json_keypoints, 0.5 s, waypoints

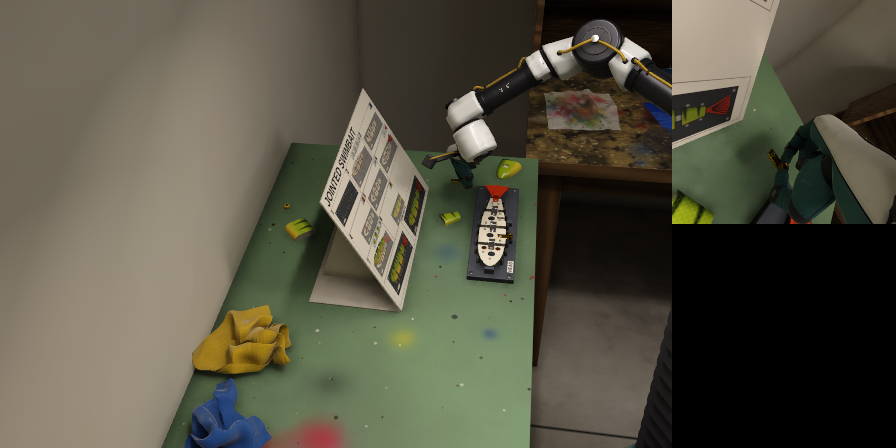R 343 -656 38, -20 -4 -98, -8 -99 6, 2, tips 18 33 106, 19 55 108, 6 44 68, -10 41 60, -21 40 54. Base. Camera 1070 803 1226, -21 -75 -63, -95 31 -5
{"arm": {"points": [367.3, -651.3, 155.8, 343.6, -645.7, 37.8, 341.8, -667.2, 39.1], "thumb": [17.9, 32.6, 105.9], "index": [18.7, 55.0, 108.3], "middle": [6.0, 43.7, 67.9], "ring": [-10.2, 40.8, 60.0], "little": [-21.4, 40.3, 54.3]}, "base": [0.0, 0.0, 0.000]}

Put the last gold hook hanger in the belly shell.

{"arm": {"points": [366.7, -646.5, 176.2, 343.0, -641.7, 58.2, 341.3, -661.6, 59.4], "thumb": [16.9, 32.6, 105.9], "index": [19.7, 51.7, 106.2], "middle": [6.0, 43.8, 68.2], "ring": [-10.5, 41.1, 59.8], "little": [-20.8, 40.2, 54.2]}}
